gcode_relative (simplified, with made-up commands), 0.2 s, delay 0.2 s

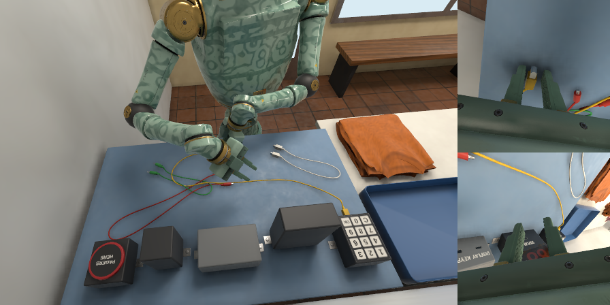R 442 -207 137, 29 58 -76, -36 80 47, 30. L 237 -201 15, -3 -37 -93, 99 -12 1, 25. Base. Camera 732 -401 709, -54 24 -80, 43 90 -2

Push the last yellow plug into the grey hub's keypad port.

T2 G91 G1 X0.0 Y0.0 Z0.0 A-0.1 B0.2 C-0.1 S0.0
